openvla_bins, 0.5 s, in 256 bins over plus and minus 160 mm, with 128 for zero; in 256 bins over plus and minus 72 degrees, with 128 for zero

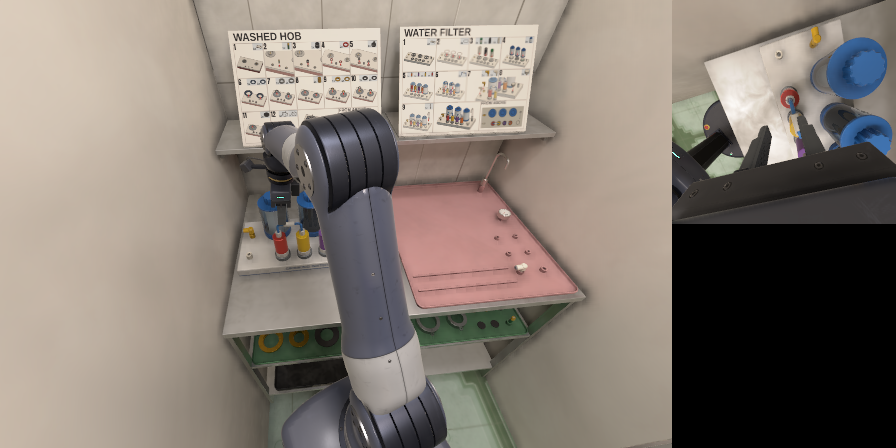R -147 -26 742, -12 71 69, -12 -70 70, 40. Base. Camera 738, 0 -71 -70

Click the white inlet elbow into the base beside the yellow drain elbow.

225 130 125 128 129 127 93 128 128 128
